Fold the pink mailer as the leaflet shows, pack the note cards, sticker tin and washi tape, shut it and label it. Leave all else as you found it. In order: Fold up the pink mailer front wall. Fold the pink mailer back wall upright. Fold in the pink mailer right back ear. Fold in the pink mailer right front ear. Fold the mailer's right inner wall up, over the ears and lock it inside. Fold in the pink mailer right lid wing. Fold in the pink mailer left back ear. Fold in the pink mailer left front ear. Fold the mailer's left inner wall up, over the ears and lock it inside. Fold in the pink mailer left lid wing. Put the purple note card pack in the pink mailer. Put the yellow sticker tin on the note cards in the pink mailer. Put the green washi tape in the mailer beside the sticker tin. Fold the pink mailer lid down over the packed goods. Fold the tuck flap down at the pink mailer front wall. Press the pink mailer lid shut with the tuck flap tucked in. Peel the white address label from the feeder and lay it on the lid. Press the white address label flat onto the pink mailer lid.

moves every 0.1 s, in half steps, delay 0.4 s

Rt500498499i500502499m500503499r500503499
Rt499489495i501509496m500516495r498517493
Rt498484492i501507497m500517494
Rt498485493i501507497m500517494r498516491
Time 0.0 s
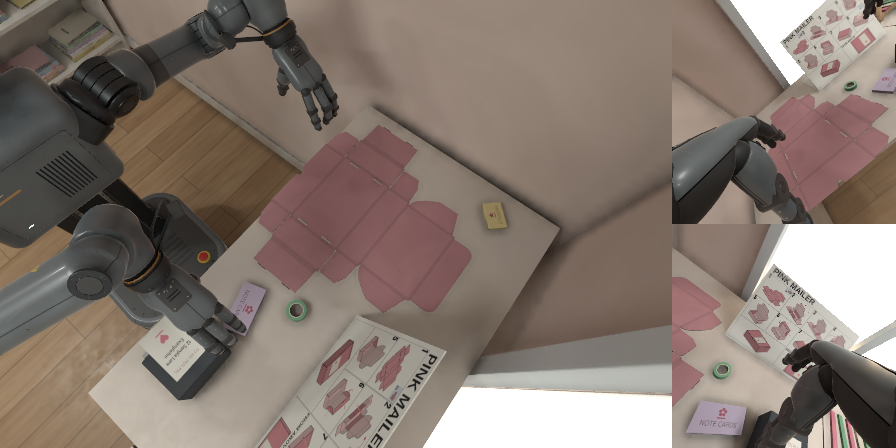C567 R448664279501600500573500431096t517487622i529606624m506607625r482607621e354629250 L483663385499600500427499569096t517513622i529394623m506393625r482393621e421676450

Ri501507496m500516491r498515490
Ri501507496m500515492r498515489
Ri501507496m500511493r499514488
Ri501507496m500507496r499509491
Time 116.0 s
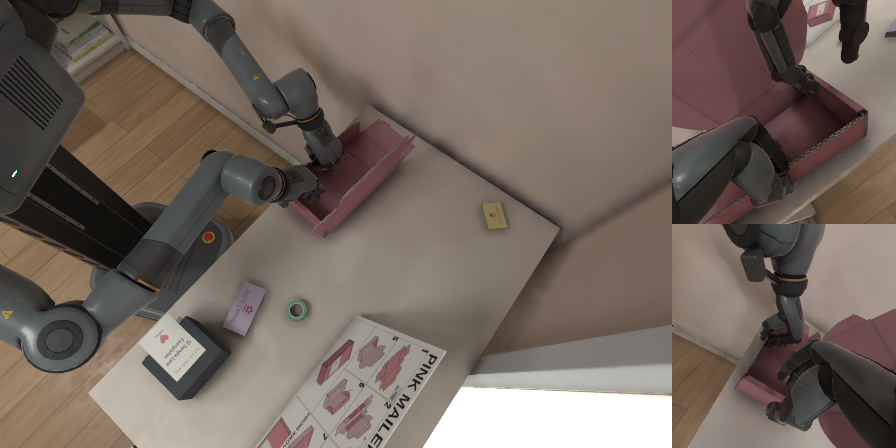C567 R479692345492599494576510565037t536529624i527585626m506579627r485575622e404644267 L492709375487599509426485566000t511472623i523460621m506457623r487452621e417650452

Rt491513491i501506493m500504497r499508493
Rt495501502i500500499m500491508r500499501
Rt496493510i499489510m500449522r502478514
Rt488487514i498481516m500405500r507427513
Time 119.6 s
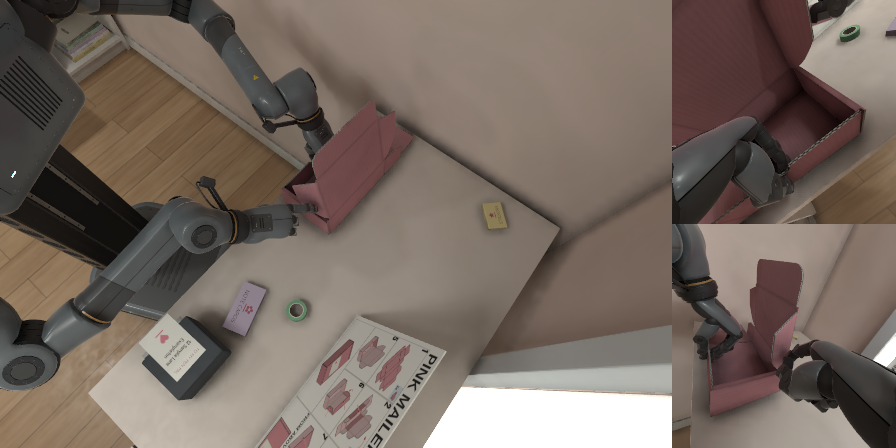C567 R479691334523594526597476500000t536577595i529607621m506540565r487537560e375671266 L492709376488599509426485566000t511473623i523459621m506458622r487452621e417650452

Ri500504499
Ri500504499
Ri500504498
Ri500504498
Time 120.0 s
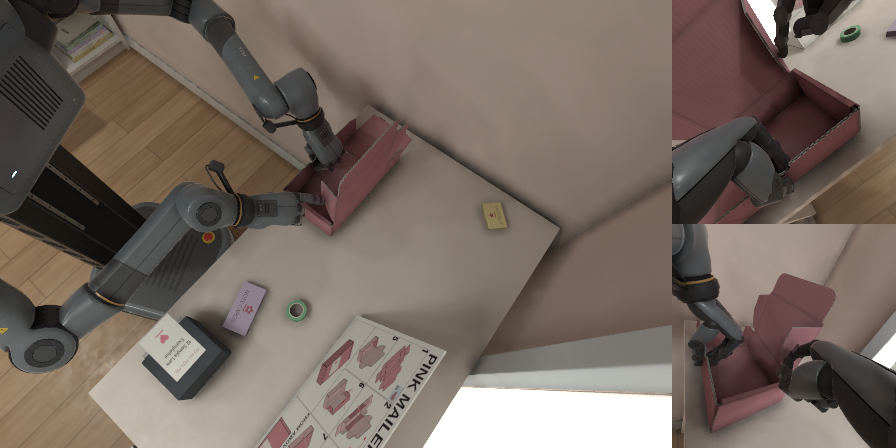C567 R480691337525594524597474500000t536577595i529609621m506540565r487537560e376672268 L492709375488599509426485566000t511473623i523459621m506458622r487452621e417650452

R502500499i500504498
R514502504497498499500i500503499
R535506512492498498500
R546510515489502497500e541486522
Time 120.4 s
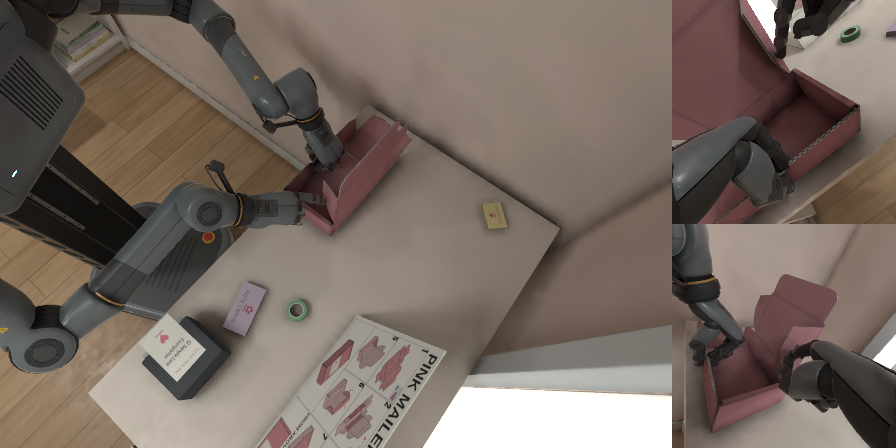C567 R480691337525594524597474500000t536577595i530610621m506540565r487537560e376672268 L492709375487599509426485566000t511473623i523459621m506458622r487452621e417650452

R546512510489504497500
R543512502489506497500
R540510497491510496500
R527508495494508497500i500502499
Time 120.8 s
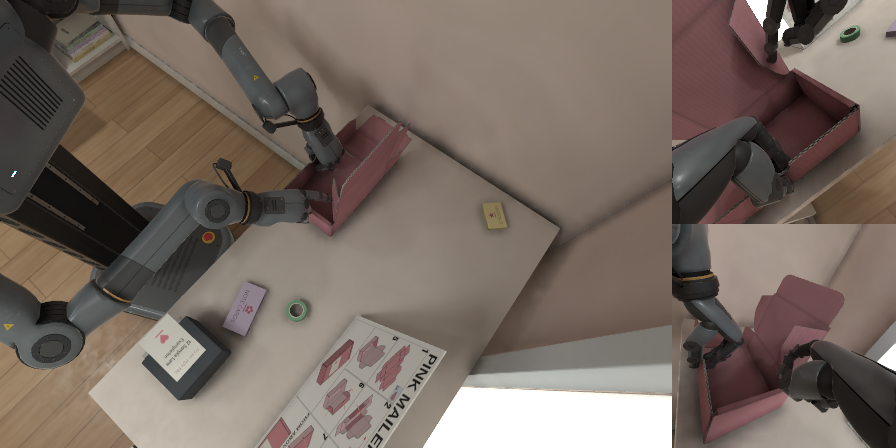C567 R486692339526595520596473501000t536577595i530611620m506540565r487537560e382670271 L492709375487599509426485566000t511472623i523459621m506458622r487452621e417650452

R511504496
R504502495
R502502496500502500500i500501499
hold
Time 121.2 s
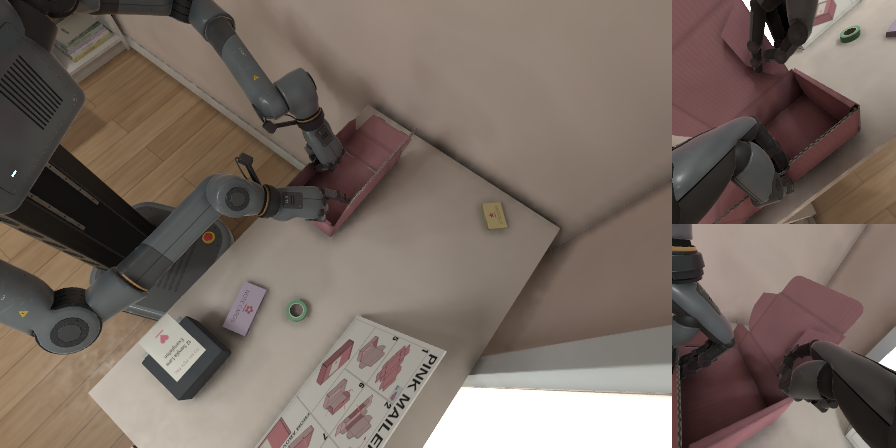C567 R494694339529595512596471499000t536577595i530611621m506540565r487537560e387668276 L492709375487599509426485566000t511472623i523459621m506458622r487452621e417650452

hold
hold
hold
hold
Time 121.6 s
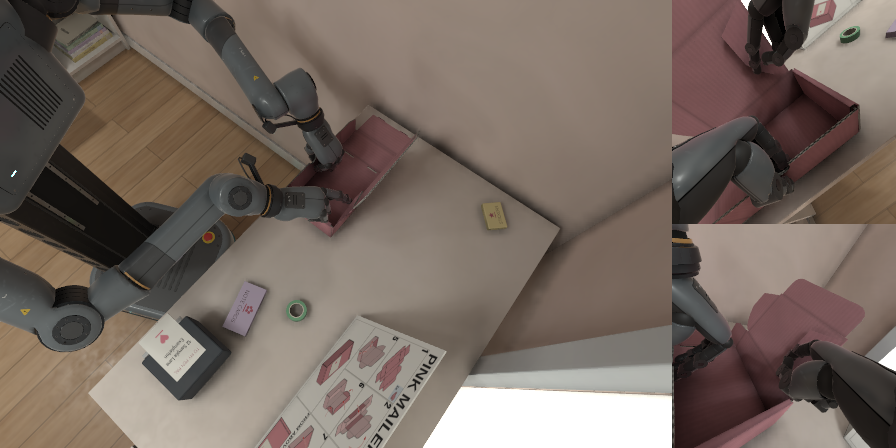C567 R494694338530595511595470498000t536577595i530610620m506540565r487537560e387668277 L492709375487599509426485566000t511472623i523459621m506458622r487452621e417650452

hold
R484498500
R457492506 Lt504474492i498520487m500502499
R437488511i500501500
R430490516
R430492518e466516490
R428492524e467514491
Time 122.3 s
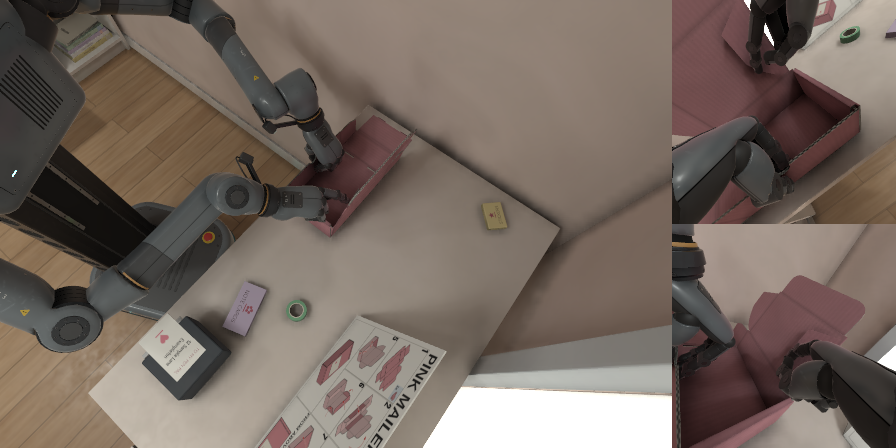C567 R490693339530595511595470498000t536577595i530611620m506540565r487537560e385670276 L492709375487599509426485566000t511472623i523459621m506458622r487452621e417650452

R444496519i500499501e476512498
hold
R497500502
Ri500499500
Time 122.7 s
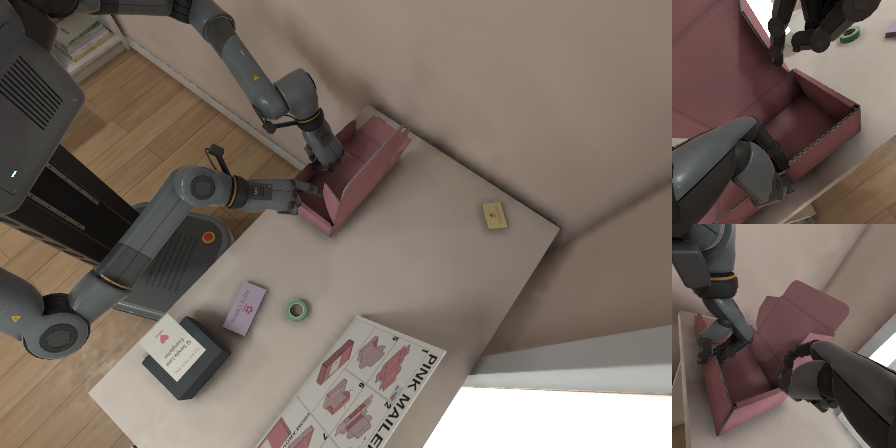C567 R474691343530595511595470498000t536577595i530611620m506540565r487537560e377674274 L492709375487599509426485566000t511473623i523459621m506458622r487452621e417650452

hold
hold
hold
Rt499492509m500499505r500500501
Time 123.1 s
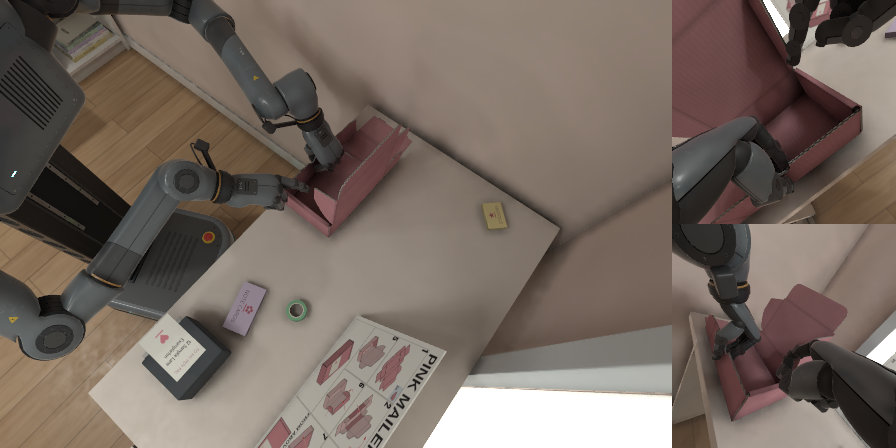C567 R471691344530595511596471498000t536577595i530610621m506540565r487537560e375674274 L492709375487599509426485566000t511473623i523459621m506458622r487452621e417650452

Rt495467526i500498502m500503527r501495514
Rt490438530i500497502m500531553r500513548
Rt486426517i500496502m500554550r497545559
Rt486443503m500561529r495570542 Lt503473491
Rt490468496m500540507r496551514
Rt495486497m500519500
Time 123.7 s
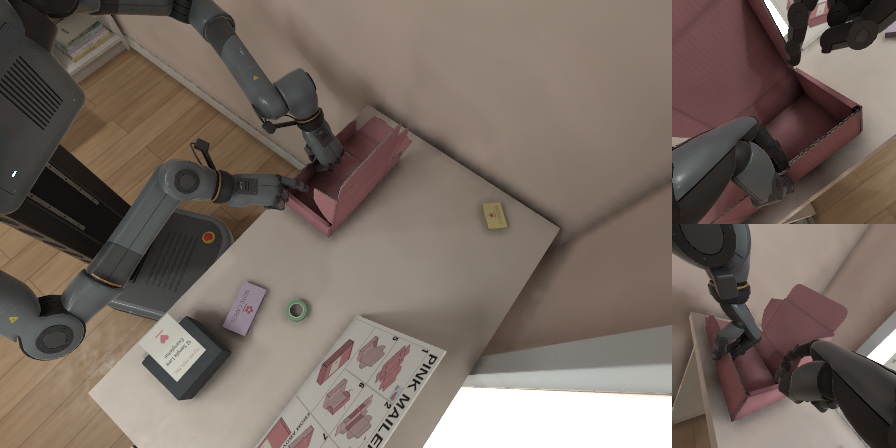C567 R471691344529595511596471498000t533558613i529610622m506539583r488533570e375674274 L492709375487599509426485566000t511473623i523459621m506458622r487452621e417650452

Rr499512498
hold
R499500498501500502500t500508502i499492502m500497500r500500499 L497508499
R495496487501502509500t500514502i499487502m500491500r501490499 L494504490500498500500
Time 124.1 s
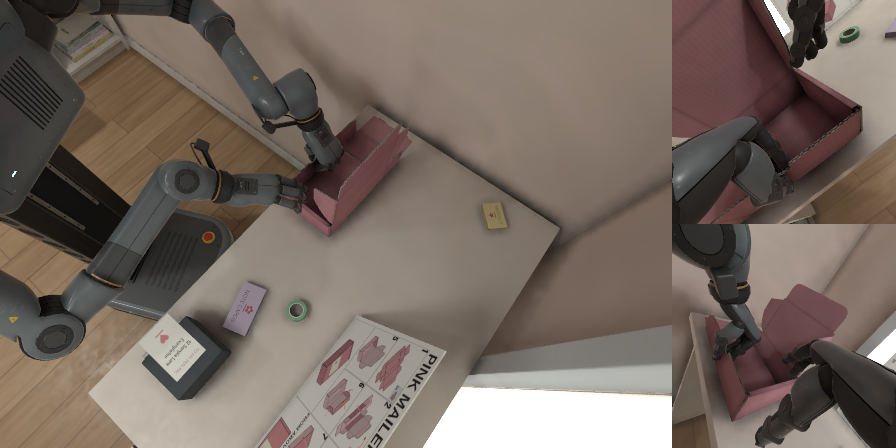C567 R471691344529595511596471498096t518491623i529606623m506603625r483597623e375674274 L491709375487599509426485566000t511472623i523459621m506458622r487452621e417650452

R489492474500502516500t500517501i499485501m500488500r501490499 L489500477500494500500
R486490460501500518500i499489500m500488500r501489500 L482500462499488503500
R484490445501496518500t500510500i499490500m500488500r501488500 L476500451500486500500
R485494439501494518500t500512500i499489500m500488500r501488500 L475498450500486500500t506474492m500504497r500505497
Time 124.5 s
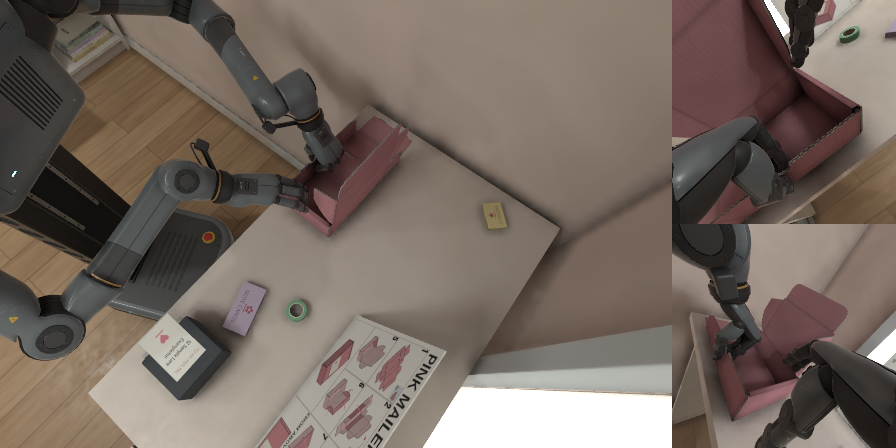C567 R471690344528595511596472498095t517492623i529601624m506605625r482603622e375674273 L491709375487599509426485565000t511472623i523459621m506458622r487452621e417651451

R486494441500492516500t500515500i499489500m500488500r501488500 L475500450500484500500
R488494444499492514500i499489500m500488500r501488500e489478458 L479500452500484500500
R488494444499494514500t500509500i499489500m500488500r501488500 L479500452500486500500
R490496443501494513500t500503500i499494500m500489500r500495500 L480500454500486500500r500503499
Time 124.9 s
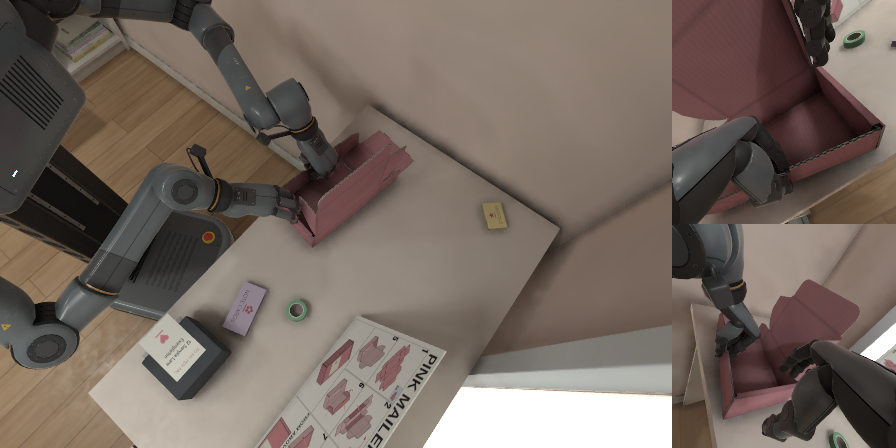C567 R467689334515598512599485499062t517508624i527585625m506589625r484587621e373672267 L487709366487599507420485558000t509472623i523461620m506456623r487452621e417655447

R490496443500492512500t500502500i500495500m500495500r500495500 L480500454501486502500
R491496445499492510500t500503500m500496500 L481500456501486502500
R492496447501492509500t500506499i500494499m500498499r500497500 L481500456500486500500
R493496448501492509500t500501500i500500499m500499500 L481500456500486500500
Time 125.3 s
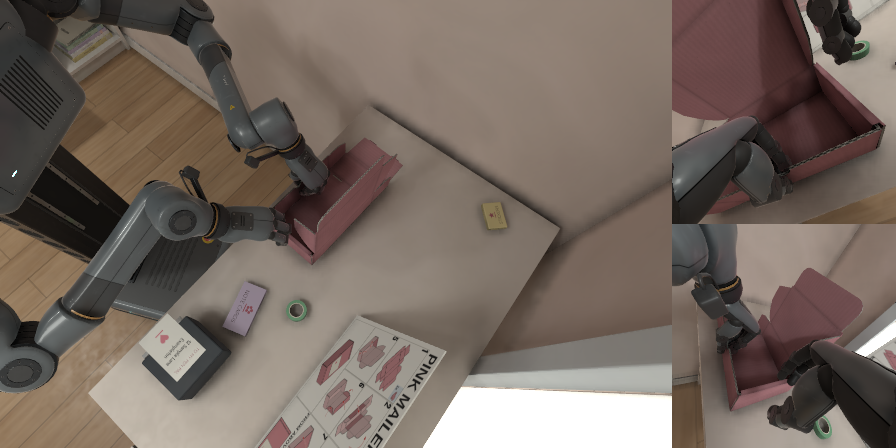C567 R464687322503599513600496504033t517522624i526571625m506573625r485572621e370668258 L482709355486599506414485548000t510472623i523461620m506456622r487453621e418660440

R494496450499492510500t499500500i500501500 L482500457500486500500e509510467
R496498470 L489500474e507504480
R499498491
hold
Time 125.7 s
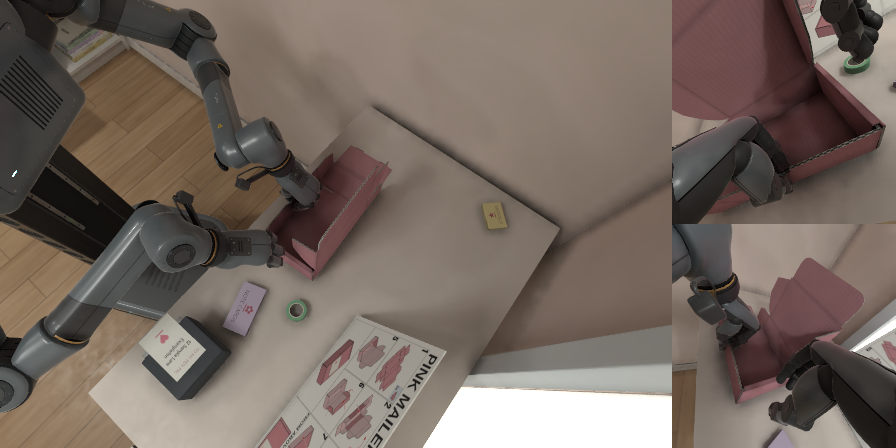C567 R462686309495599513599503511024t517526623i525566625m506568624r485569621e367664251 L478709345485599504409485538000t510472623i523461620m506456622r487453621e419664432

L499500503
hold
hold
Lt503486497i499509495m500503499r500502499
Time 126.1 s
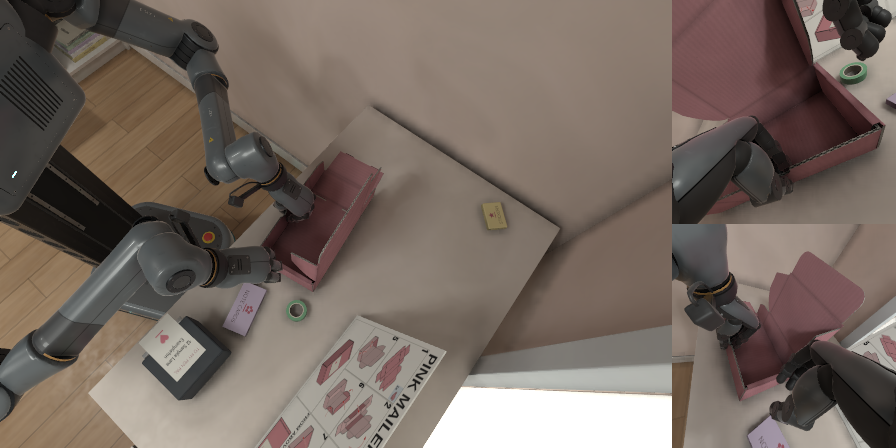C567 R461686304491599513599507513026t516526624i525568625m506568625r485569621e366662250 L476709341485599504407485534000t510472623i523461620m506456622r487453621e420665429

Lt500499500i500501500m500501500r500500501
Lt500501500i500499500m500499500r500499500
Lt500501500m500498500r500498500
Lt500501499i500498500m500497499r500496500
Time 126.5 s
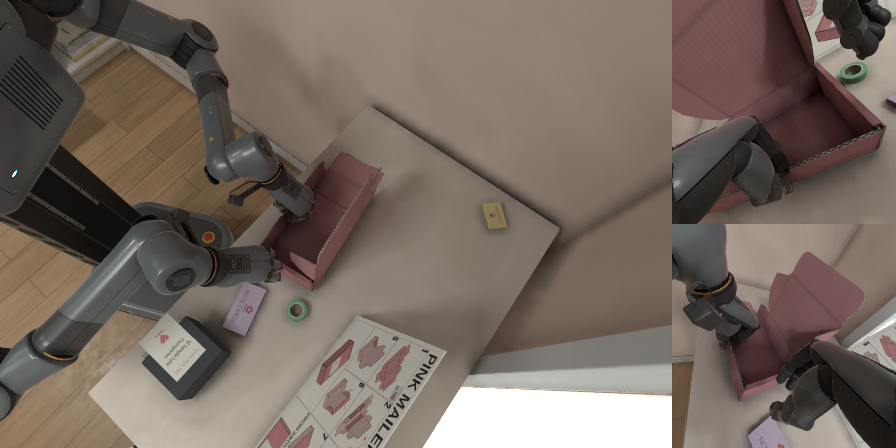C567 R461686304491599513599507513026t516526624i525568625m506568625r485569621e366662250 L476709341485599504407485534000t510472623i523461620m506456623r487453621e420665430

Lt500502500i500497501m500497500r500497500
Lt503506500i501484502m500487501r499490500
Lt505510500i502478503m500478502r498478501
Lt505510500i502479502m500482501r498483500
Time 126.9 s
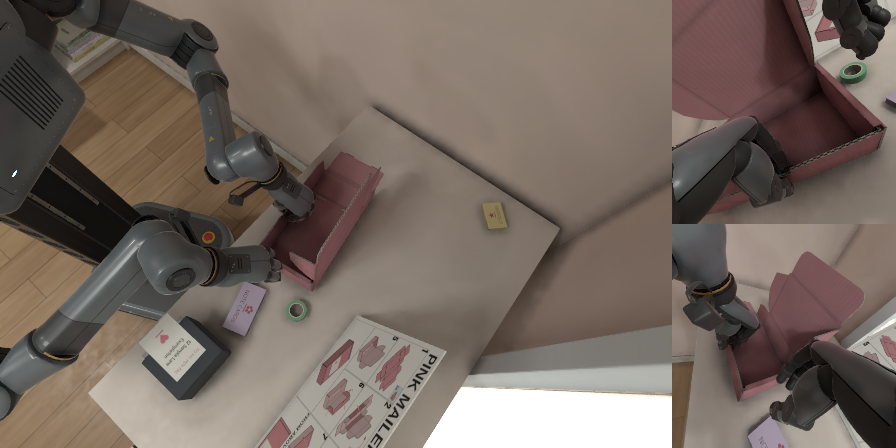C567 R461686304491599513599507513026t516526624i525568625m506568625r485569621e366662250 L476709341485599504407485534001t509475623i523459621m506454623r487451621e420665430

Lt504505501i502482502m500485501r499491499
Lt503500501r500495499
Lt502497500
Lt501495500i500498500
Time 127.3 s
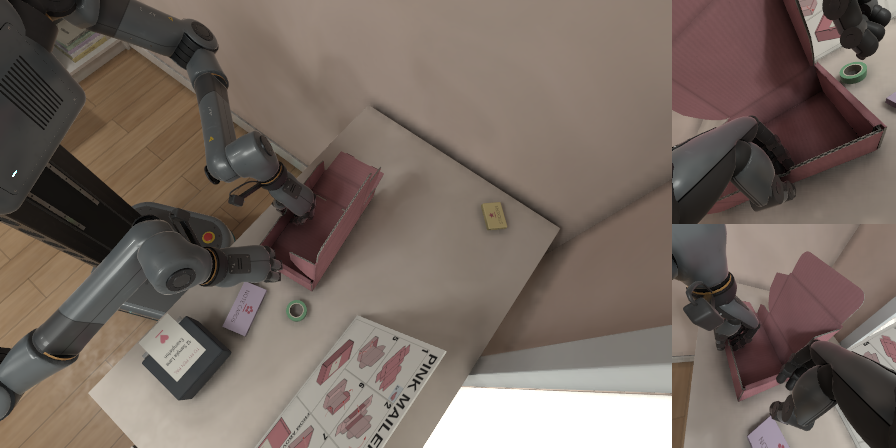C567 R461686304491599513599507513026t516526624i525568625m506568625r485569621e366662250 L476709341485599504407485534026t513482623i525441623m506437624r486434622e420665430

Lt500496500i500499500
L500488500
L500468500
L500450500
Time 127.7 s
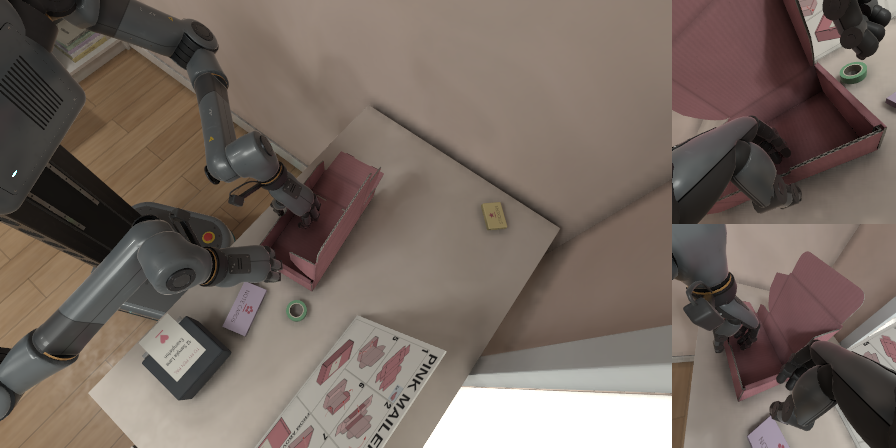C567 R461686304491599513599507513026t516526624i525568625m506568625r485569621e366662250 L476709341485599504407485534040t517483623i526428625m506427625r485427621e420665430

L500440500
R500500507499502503500 L511440510500504500500
R499502519498510504500 L529444525500512500500
R503504533496518505500 L549458543500522500500
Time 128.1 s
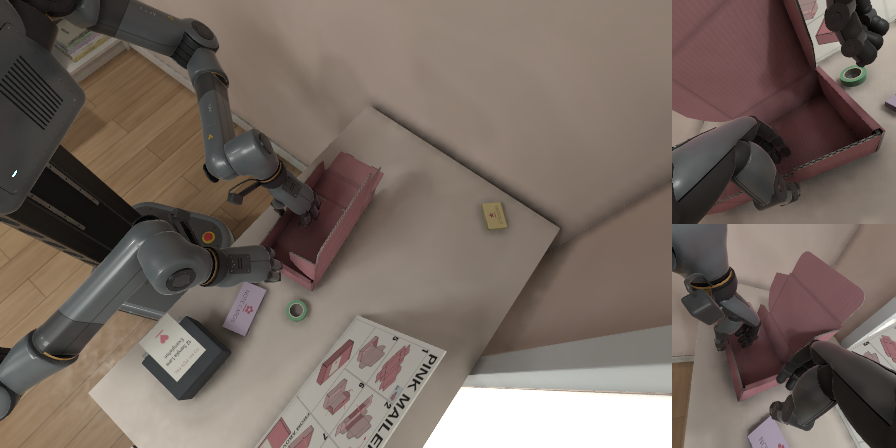C567 R461686304491599513599507513026t516526624i525568625m506568625r485569621e366662250 L476704341485599504407485534037t517480624i526427625m506427625r485427621e421663430

R504504546494524506500 L562472559499530498500
R504504551494528506500 L570482568496534498500
R505504553495528508500 L571484570495536499500
R508506549495528508500 L567486570495536499500
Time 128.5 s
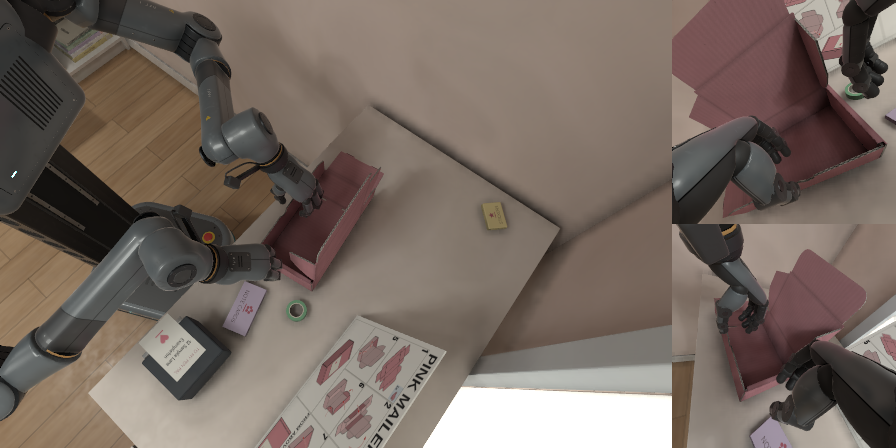C567 R461686307490599512599509508026t516526624i525568625m506568625r485569621e369663252 L480692345485599505410485540037t517480624i526427625m506427625r485427621e424658433

R511508547494528506500 L564488569493534500500
R513510546494526506500 L559490569492534502500
R515510545496526505500 L555490570490534503500
R518512543495526503500 L555492570488534503500
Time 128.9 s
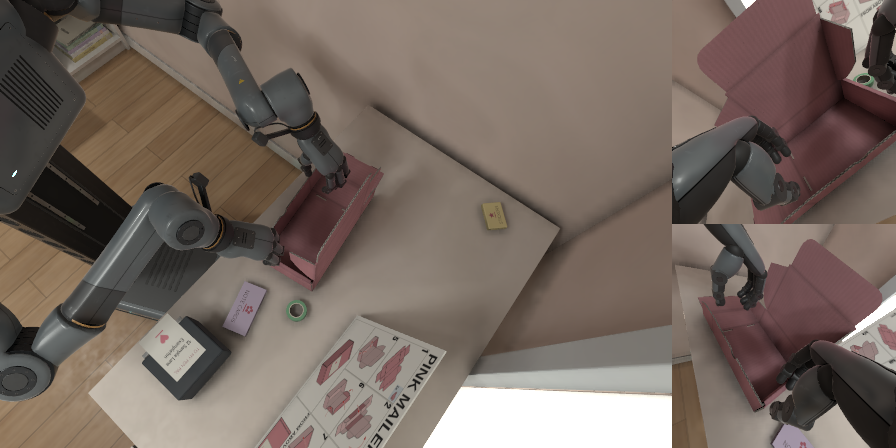C567 R462687318487599511598514487026t516526624i525568625m506568625r485569621e379666262 L495688359487599505423487563037t517480624i526427625m506427625r485427621e426650442

R517512541495526503500e538494549 L554494568489534504500
R512508532496520505500 L541494550490526503500
R506504515 L517498520
R501500502500502500500 L502500503
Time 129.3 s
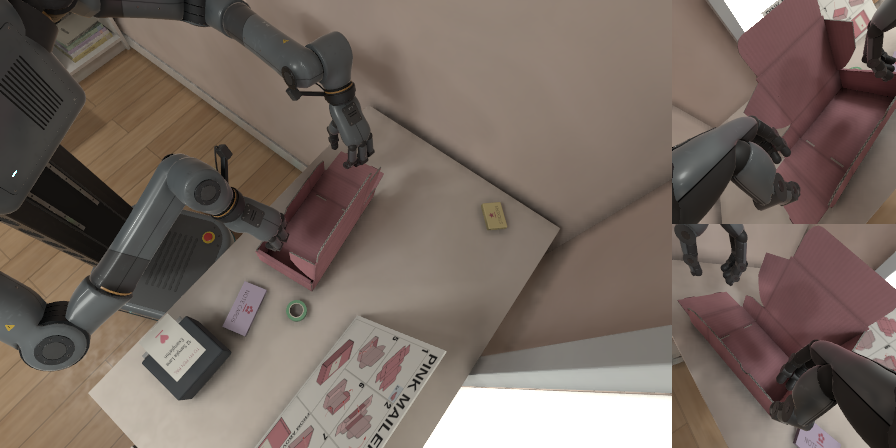C567 R465690328485598510592517466026t516526624i525568625m506568625r485569621e387667273 L508685374486599502442491581037t517480624i526427625m506427625r485427621e429644443

L497498499
hold
hold
hold
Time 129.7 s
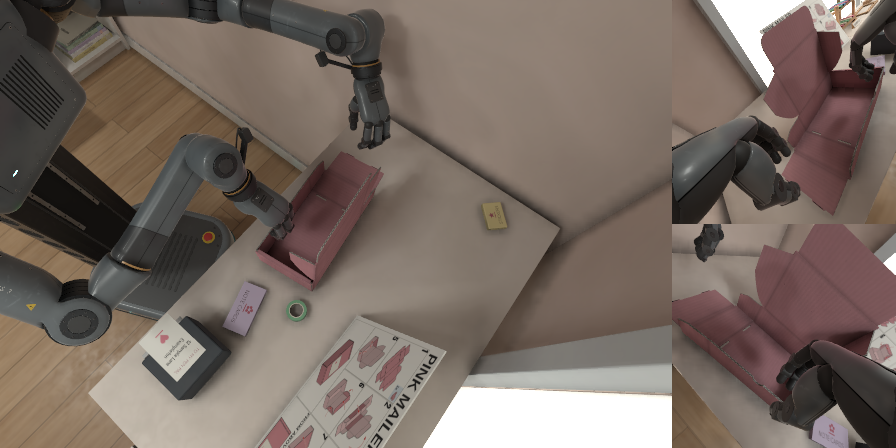C567 R468691333484598509587519455026t516526624i525568625m506568625r485569621e391666279 L515685383484599497455495589037t517480624i526427625m506427625r485427621e432642440

L501502502
hold
hold
hold
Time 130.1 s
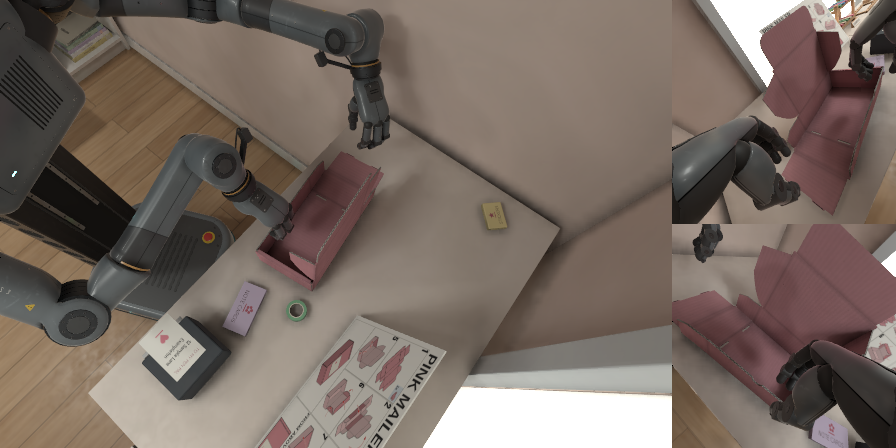C567 R467691333484598509587518455026t516526624i525568625m506568625r485569621e391666279 L515684383485599498455495589037t517480624i526427625m506427625r485427621e432642440

R500522500t500503500i500497500m500497500r500497500
R499542498500502500500t500505500i499494500m500495500r500495500
R501548497m500495500r500495500
R502546499501502497500t500504500i499494500m500494500r500495500
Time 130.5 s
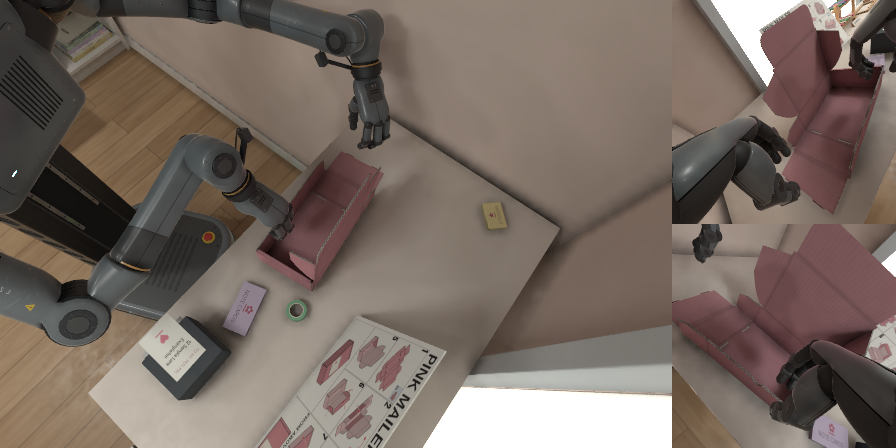C567 R467691333484598509587518455026t516526624i525568625m506568625r485569621e391666279 L515685383485599498455495589037t517480624i526427625m506427625r485427621e432642440

R502546499t500504500i499494500m500494500r500495500
R501544497500502500500t500504500i499494500m500494500r500495500
R499526498t500504500i499494500m500494500r500495500
R498508501t500505500i500495500m500494500r500495500
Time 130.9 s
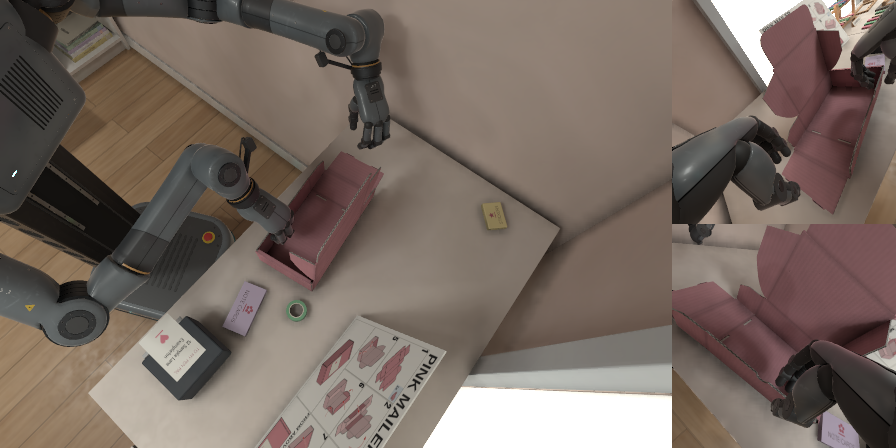C567 R468701333485598510587518454015t516531624i525562625m506563625r486563621e388668279 L515685383485599498455495589037t517480624i526427625m506427625r485427621e432642440

Rt500505500i500499499m500494499r500494500
Rt500505500i500501499r500495500
Rt501506498i499494498m500498499r501493500
Rt502517493i499487496m500495497
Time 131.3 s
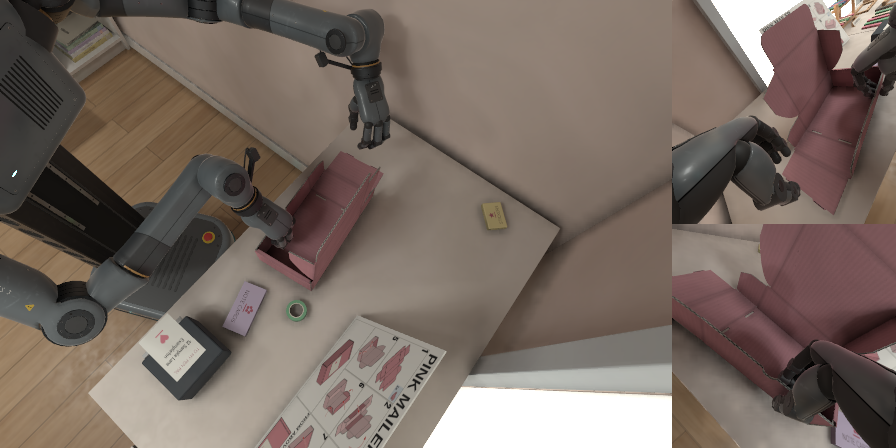C567 R468707332485598510586518453003t517535624i524555625m506555625r487557621e387670279 L515685383485599498455495589037t517480624i526427625m506427625r485427621e432642440

Rt504527487i498482493m500491495r500495498
Rt504530485i499482492r500494497
Rm500492496
hold
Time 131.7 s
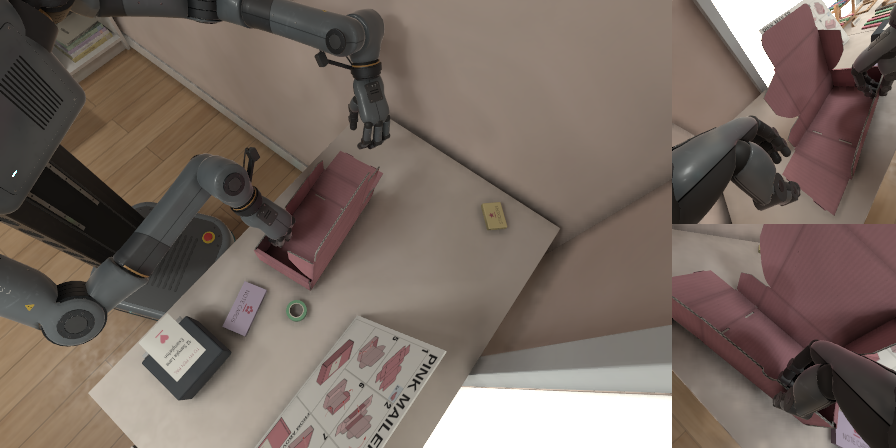C567 R468707333485598510586518453000t516537624i524553625m506553625r487550622e387670279 L515685383485599498455495589037t517480624i526427625m506427625r485427621e432642440

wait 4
R500498500
hold
hold
hold
Lt505498500i500496500m500499500
